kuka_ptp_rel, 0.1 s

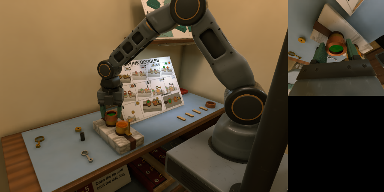R joints -28 31 102 0 47 -110, 467 221 949, 0 0 -100, -66 -75 0, 54. Torso joints 528. Base. Camera -129 553 1291, 71 -60 -36, -64 -77 3

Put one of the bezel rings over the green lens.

PTP_REL {A1 -0.01, A2 0.24, A3 0.03, A4 0.00, A5 -0.27, A6 0.01}
GRIP(41.9)
